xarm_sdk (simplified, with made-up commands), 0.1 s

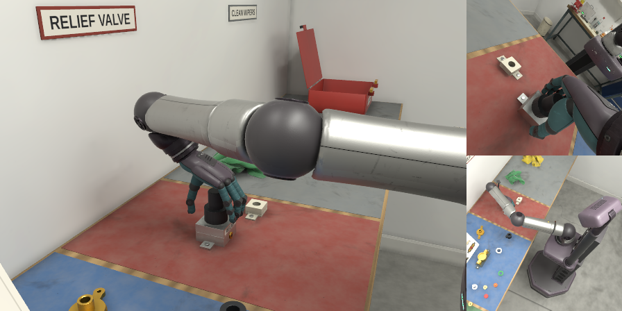R 606 -48 60, 1 0 -100, -93 -36 -1, 75, tips 15 -4 123, 22 84 126, 5 88 126, -13 86 122, -28 89 109. Camera 202 578 461, 47 -81 -35, -87 -50 0
arm.set_servo_cartesian([605.8, -48.2, 60.2, -179.6, 0.1, -68.7])
arm.set_gripper_position(665)
arm.move_thumb(15.0, -4.2, 123.3)
arm.move_index(21.8, 84.2, 125.6)
arm.move_middle(4.5, 87.7, 125.6)
arm.move_ring(-12.8, 86.3, 122.1)
arm.move_little(-28.1, 88.8, 109.3)

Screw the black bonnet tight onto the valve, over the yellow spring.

arm.set_servo_cartesian([604.9, -48.2, 60.5, -180.0, 0.2, -68.3])
arm.set_gripper_position(610)
arm.move_thumb(14.0, 4.8, 124.3)
arm.move_index(21.5, 86.5, 125.7)
arm.move_middle(3.9, 86.6, 125.5)
arm.move_ring(-12.8, 87.4, 122.1)
arm.move_little(-27.8, 89.0, 109.2)
